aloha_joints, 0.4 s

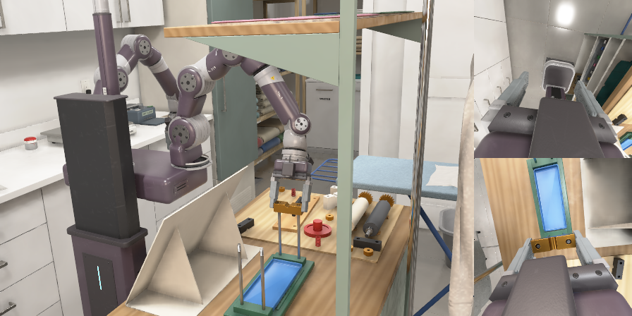R joints 85 13 32 103 -39 39 124, 1 -544 190, -40 -3 -92, -6 100 -1, 80. L joints -8 27 13 104 0 35 8, 444 134 178, 0 0 -100, 0 -100 0, 94. Torso joints 760. Base. Camera -1117 -1024 693, 83 47 -28, 48 -88 -5
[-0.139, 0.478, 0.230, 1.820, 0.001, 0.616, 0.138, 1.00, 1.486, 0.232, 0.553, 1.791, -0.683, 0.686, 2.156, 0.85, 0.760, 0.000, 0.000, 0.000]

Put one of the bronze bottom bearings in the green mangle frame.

[-0.140, 0.478, 0.230, 1.820, 0.000, 0.615, 0.139, 1.00, 1.486, 0.326, 0.653, 1.724, -0.801, 0.592, 2.301, 0.74, 0.761, 0.000, 0.000, 0.000]
